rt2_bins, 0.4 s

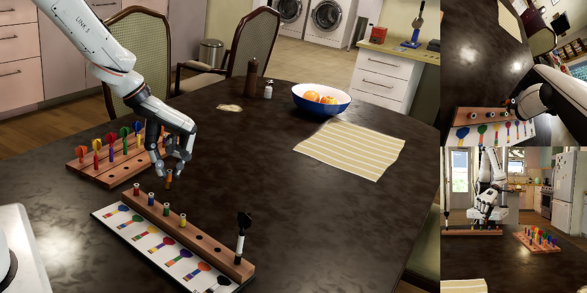R 510 165 129, -5 -23 -97, 98 -17 -1, 2, tips 21 49 176, 23 79 178, 9 64 89, -14 60 80, -31 60 73. Camera 102 -638 659, 50 74 -45, 85 -51 11

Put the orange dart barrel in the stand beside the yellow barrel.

0 135 52 134 128 128 128 255 128 128 128 128 128 128 128 128 128 128 128 128 128 128 128
